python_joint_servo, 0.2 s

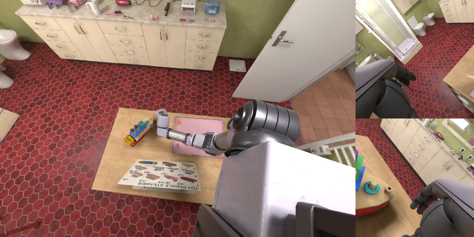R joints 0 5 73 -31 -53 65, 446 -385 94, 0 -1 -100, 64 -77 1, 48, tips 15 15 124, 23 78 125, 5 78 125, -11 40 66, -27 38 59. L joints 55 94 140 -73 98 -129, 242 294 698, 0 0 -100, -100 0 0, 96, tips 15 12 123, 26 -105 124, 5 -106 125, -16 -106 122, -40 -102 103. Torso joints 789. Base. Head -69 65. Camera 181 -56 980, 15 -39 -91, -94 -35 0
right.servo_j([0.004, 0.081, 1.282, -0.536, -0.928, 1.138])
right.gripper.move(0.048)
right.move_thumb(0.015, 0.015, 0.124)
right.move_index(0.023, 0.078, 0.125)
right.move_middle(0.005, 0.078, 0.125)
right.move_ring(-0.011, 0.040, 0.066)
right.move_little(-0.027, 0.038, 0.059)
left.servo_j([0.959, 1.648, 2.449, -1.280, 1.711, -2.255])
left.gripper.move(0.096)
left.move_thumb(0.015, 0.012, 0.123)
left.move_index(0.026, -0.105, 0.124)
left.move_middle(0.005, -0.106, 0.125)
left.move_ring(-0.016, -0.106, 0.122)
left.move_little(-0.040, -0.102, 0.103)
torso.move(0.789)
base.move(0.000, 0.000, 0.000)
head.move(-1.209, 1.140)

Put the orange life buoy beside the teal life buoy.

right.servo_j([-0.064, 0.098, 1.296, -0.589, -1.021, 1.401])
right.move_index(0.024, 0.078, 0.125)
left.servo_j([0.957, 1.651, 2.449, -1.280, 1.709, -2.256])
head.move(-1.207, 1.140)
